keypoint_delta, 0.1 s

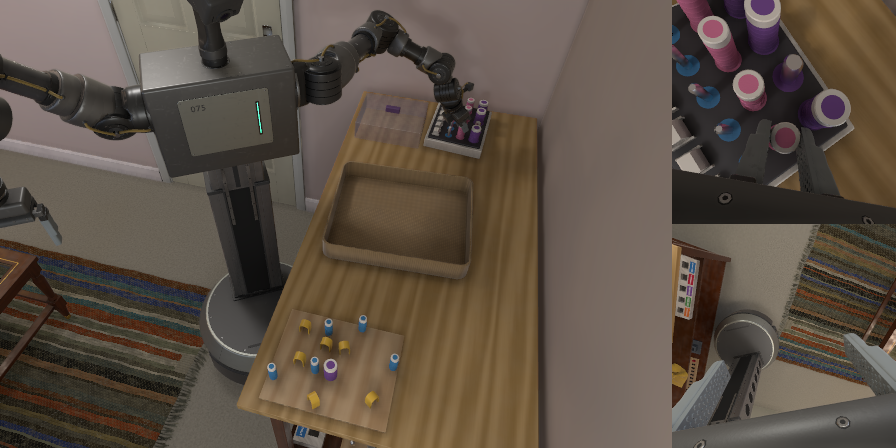R -590 722 577, 0 100 0, -96 0 -29, 110. L 467 1100 1438, 46 86 21, 41 0 -91, 25. Base. Camera 1194, 0 75 66, 100 -1 0

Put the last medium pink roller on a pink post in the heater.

R501500500 L501501501503501489495501508 B500500500
